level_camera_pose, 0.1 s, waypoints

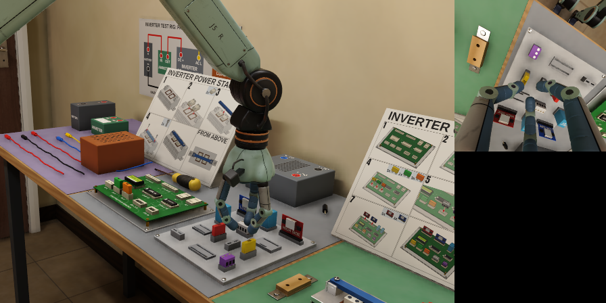R 50 376 832, -2 100 0, -63 -1 78, 25, tips 0 -20 147, 18 10 147, -18 10 147. Base. Camera 451, 1 28 96, 100 -5 0
R513594458498600500437499578025t500500500i500500500m500500500 B500500500

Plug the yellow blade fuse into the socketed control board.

R514597457499600499435500576024i499500500 B499500500
